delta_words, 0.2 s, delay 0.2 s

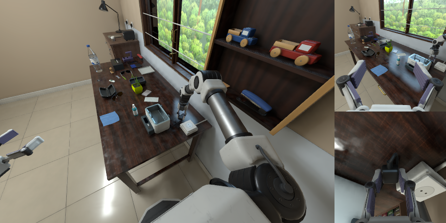R 112 698 611, -7 98 -17, 93 0 -37, 35. L -469 334 212, 22 7 97, 98 2 -22, 96. Camera 741, 0 72 69, 100 0 0

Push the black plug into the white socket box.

R left 6 up 35 near 8 ccw 9 close 35 L right 0 tipaway 0
